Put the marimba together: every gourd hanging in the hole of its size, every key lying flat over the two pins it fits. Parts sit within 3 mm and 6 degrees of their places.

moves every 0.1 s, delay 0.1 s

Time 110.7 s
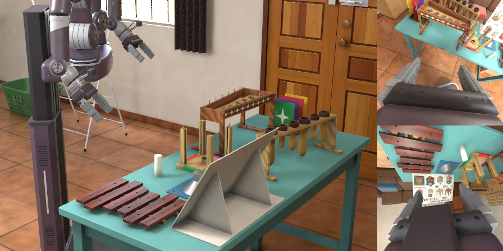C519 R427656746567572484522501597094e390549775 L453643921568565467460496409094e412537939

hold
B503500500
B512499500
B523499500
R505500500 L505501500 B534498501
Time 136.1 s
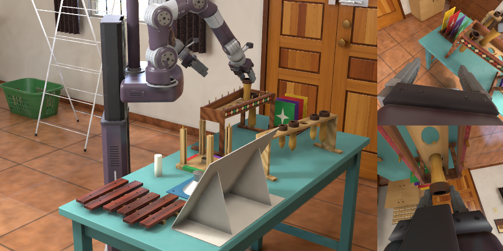C519 R570661890539575553420499560046e506566835 L523665941576565493495495400094e478559942

R498540498
R498529498
R498518499
R499512499500500500510
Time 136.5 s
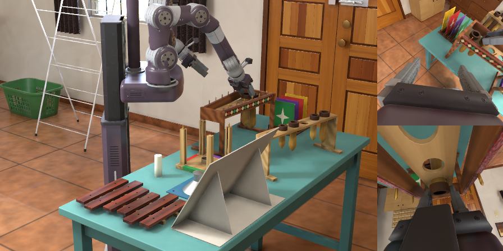C519 R569677890539575554420499560046e508580836 L523665941576565493495495400094e478559942

R499506499500500500508
hold
hold
hold
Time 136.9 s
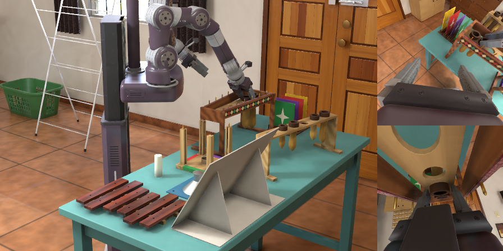C519 R569680890540575553420499560054e508583837 L523665941576565493495495400094e478559942

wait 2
R500489499
R501478499
R503469497
R507464495500501500500
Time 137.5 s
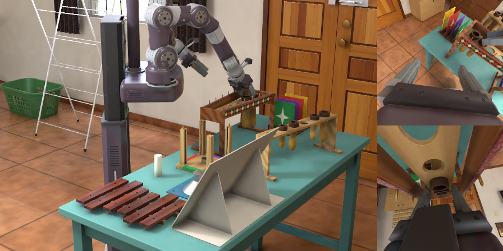C519 R569675889540575554420499560054e508579836 L523665941576565493495495400094e478559942

R520469487500504500500
R533478479500506500503
R542488474501507499500
R545495471501508499504
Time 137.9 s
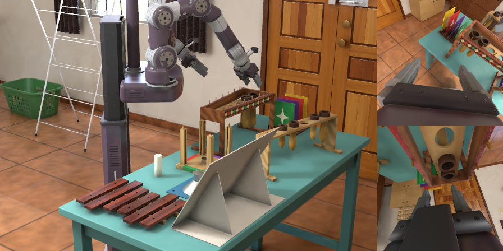C519 R578662884542574552423500564055e510569834 L523665941576565493495495400094e478559942

R545498470500509499500
R544500470500509499500
R544500471501509498500
R545500471501509498503
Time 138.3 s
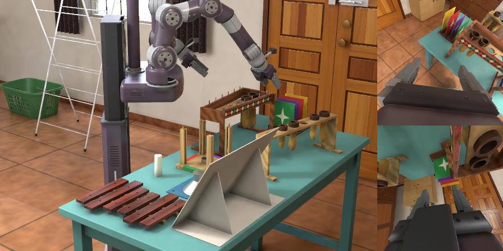C519 R597661872549574547431499573059e521571831 L523665941576565493495495400094e478559942

R545500470500509498500
R545500470500509498500
R545499470501509498500
R545499470501509498503
